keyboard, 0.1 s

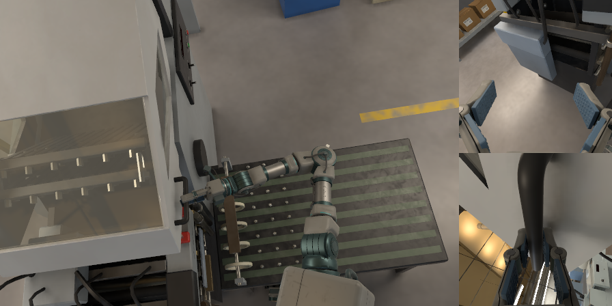R -326 1305 392, -86 -34 -38, -29 94 -20, 17. L -298 1486 -253, -73 42 54, 68 32 66, 96. Base. Camera 1919, -12 91 39, 99 13 0

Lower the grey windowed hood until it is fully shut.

R> x17
